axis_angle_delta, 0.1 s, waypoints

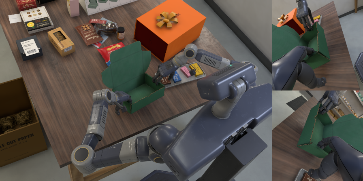R 464 -180 111, 9 -1 -100, 23 97 2, 68, tips 15 7 124, 23 88 125, 7 92 125, -9 40 66, -21 39 59. L 435 113 117, -11 -5 -99, -25 97 -2, 61, tips 15 -10 124, 24 -84 126, 7 -88 126, -10 -40 66, -21 -39 60. Base. Camera -194 672 1496, 41 -41 -82, -60 -80 10

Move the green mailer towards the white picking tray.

right position: 0.2 -1.5 -0.6; rotation: -0.56 -0.67 -0.49 5.0; gripper: 5.3; thumb: 0.0 0.0 0.0; index: -0.1 -2.0 -0.2; middle: -0.3 -3.3 -0.8; ring: 0.0 0.0 0.0; little: 0.0 0.0 -0.1
left position: -0.2 1.8 -1.3; rotation: 0.07 -0.98 0.17 3.2; gripper: 4.6; thumb: 0.0 0.0 0.0; index: -0.4 2.3 -0.4; middle: -0.1 3.4 -1.0; ring: 0.0 0.0 -0.1; little: -0.1 -0.1 -0.1
base: 0.0 0.0 -0.1
